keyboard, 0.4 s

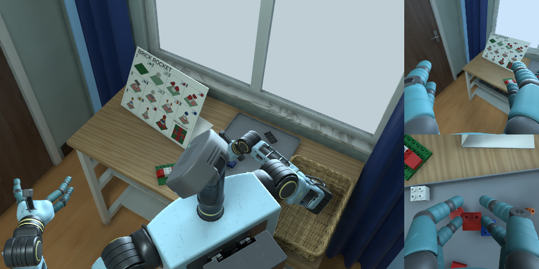R 82 1390 1057, -42 84 35, 63 0 78, 22, tips 19 -19 131, 19 19 131, -19 21 132, -19 -22 132. L -420 955 621, -10 27 96, 99 6 9, 112, tips 19 66 131, 19 -66 131, -19 -66 131, -19 66 131. Base. Camera 1467, 0 76 64, 100 0 0

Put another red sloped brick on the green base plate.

R> a92 s25 e16 x1 middle 0 -1 0 ring 0 2 0 L> a1
